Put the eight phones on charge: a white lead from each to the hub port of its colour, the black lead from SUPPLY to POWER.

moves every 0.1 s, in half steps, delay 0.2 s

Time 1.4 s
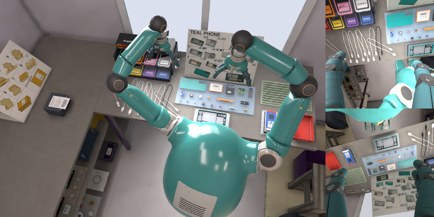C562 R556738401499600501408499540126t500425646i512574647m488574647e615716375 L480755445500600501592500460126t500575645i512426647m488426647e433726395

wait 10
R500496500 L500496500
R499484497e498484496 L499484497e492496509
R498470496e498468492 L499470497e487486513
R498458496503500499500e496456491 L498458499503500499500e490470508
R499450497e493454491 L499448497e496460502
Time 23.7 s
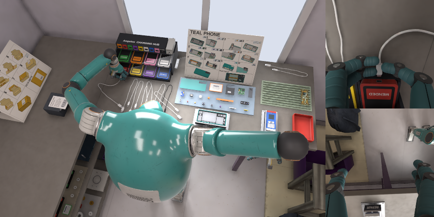C562 R602827339499600501402499521126t500425646i512574647m488574647e586701312 L401835479501600501403501524005t500511629i512491630m488488631e357775418

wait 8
L500498507
L502496513502502501500t500488492i500509495m500513493
L503496514
L503496514502500501500
L504498512
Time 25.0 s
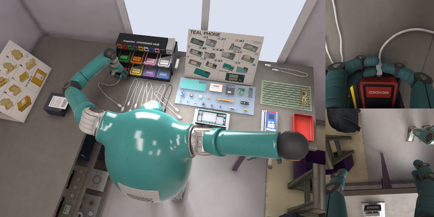C562 R602827339499600500402499521126t500425646i512574647m488574647e586701312 L402835480501600501403501525005t500511629i512491630m488488631e357775419

L504498512
L505498515
L504498516
L504498516
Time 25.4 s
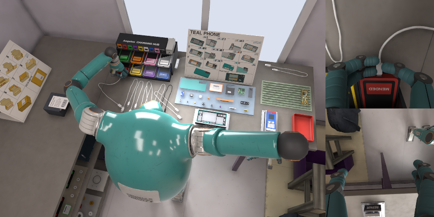C562 R602827339499600501402499521126t500425646i512574647m488574647e586701312 L402835482501600501403500525004t500511629i512491630m488488631e359774420

L504498516
hold
hold
hold
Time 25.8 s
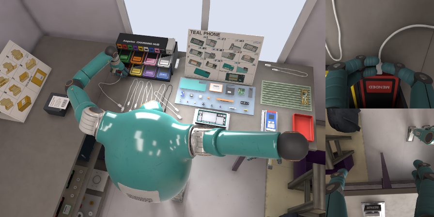C562 R602827339499600501402499521126t500425646i512574647m488574647e586701312 L402835484500600501403500525005t500511629i512491630m488488631e361774421

hold
Lt500487492i500510494
L501498505t500489493i500508495m500511494
L499500502t500496497i500502497m500505497
L498502499t500504500i500495499m500498499
L499498497t500506501i500493500m500496500
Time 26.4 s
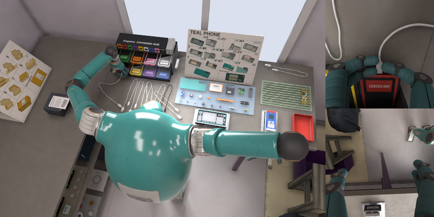C562 R602827339499600501402499521126t500425646i512574647m488574647e586701312 L402835484501600502403500525005t500511629i512491631m488488631e360774421

L498482492t500507501i500492501m500495500
L497466482500502500500i500496501
L497460459500514500500t500502500m500498500
L497462438498530499500
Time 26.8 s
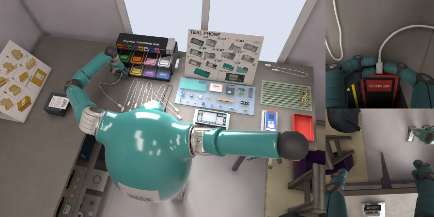C562 R602827339499600500402499521126t500425646i512574647m488574647e586701312 L402833483501600502403500525014t500516629i512485630m488485631e359774421

L500472437498552499500t500499500
L502484445500570500500
L504492454500576500500
L507496457498578499500
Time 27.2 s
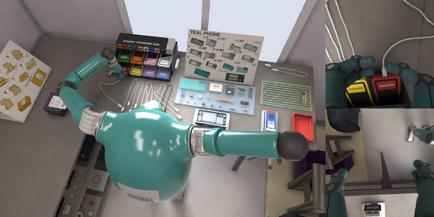C562 R602827339499600501402499521126t500425646i512574647m488574647e586701312 L402825472501600502411500547017t500518629i512484631m488483631e351769415

L509498461498580499500
L512498465498578499500
L512498468498578499500
L514500469501578498500
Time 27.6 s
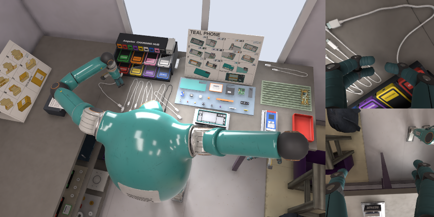C562 R602827339499600500402499521126t500425646i512574647m488574647e586701312 L403824462502600501453500588017t500517629i512484631m488483631e346766412

L516502470501580498500
L516502470500580500500
L516502473500578500500
L516504473498578499500
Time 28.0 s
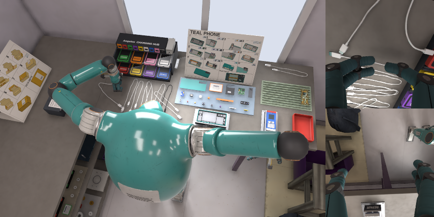C562 R602827339499600500402499521126t500425646i512574647m488574647e586701312 L406824455502600500511500599017t500517629i512484631m488483631e345764411

L517504471498580499500
L520504470501578498500
L520504470501578498500
L518506469500578500500
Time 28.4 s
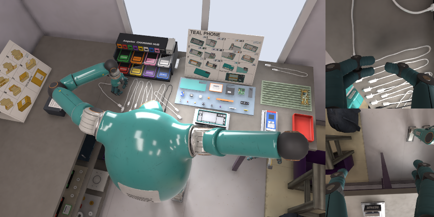C562 R602827339499600500402499521126t500425646i512574647m488574647e586701312 L410825448501600498565500576017t500517629i512484631m488483631e345764411

L521510466500578500500
L521512466498576499500
L518518469498568499500
L516522477501556498500
